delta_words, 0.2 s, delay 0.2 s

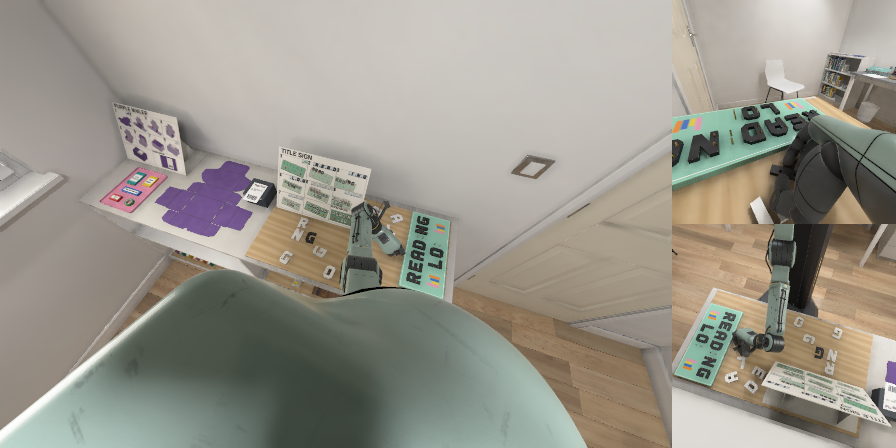R 277 924 456, 44 87 23, 46 0 -89, 7, tips 23 38 129, 24 75 131, 8 53 90, -13 48 79. Base. Head 41 58. Camera 937, 0 85 52, 100 0 0

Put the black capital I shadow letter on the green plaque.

R right 1 near 1 tipaway 0 close 5t500504500i501495500m500499500r500500500 B500500500
